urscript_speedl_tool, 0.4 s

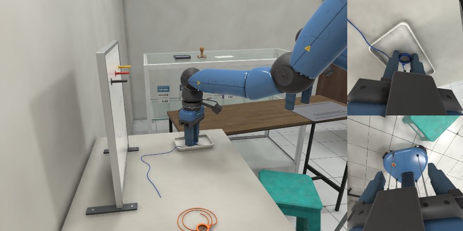R 435 295 859, 0 100 0, 80 0 60, 94. L 54 410 811, 0 100 0, 55 0 84, 28. Base. Camera 426, -1 36 93, 100 3 0

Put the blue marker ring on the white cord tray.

speedl(in_tool([0.000, 0.000, 0.000, 0.00, 0.00, 0.00]), a=5) # right
rq_move(0) # right
speedl(in_tool([0.001, 0.000, -0.009, 0.00, 0.00, 0.00]), a=5) # left
rq_move(153) # left
set_base([0.000, 0.000, 0.000])
